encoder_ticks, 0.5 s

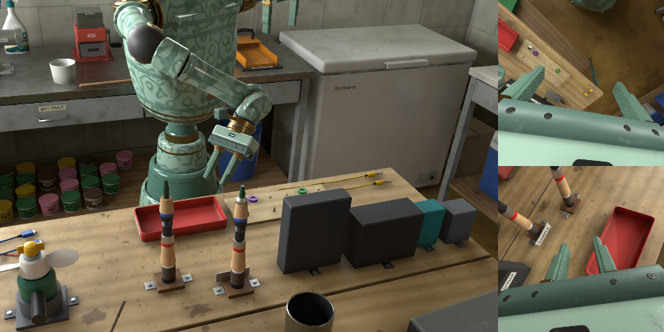R joints 105 39 -124 86 103 -114 -7, 539 -411 160, 7 -71 -70, -100 -10 0, 37. L joints 131 7 -93 82 164 -118 115, 412 -18 430, 0 0 -100, 0 100 0, 110. Torso joints 355. Base. Camera 1258 -1224 827, -53 69 -50, 77 63 5
3239,2487,634,3027,3215,754,1969,37,3538,2129,984,2978,3914,705,3359,110,355,0,0,2048

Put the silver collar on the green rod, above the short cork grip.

3154,2301,611,2946,3345,729,2172,36,3539,2129,985,2978,3915,704,3359,110,355,0,0,2048
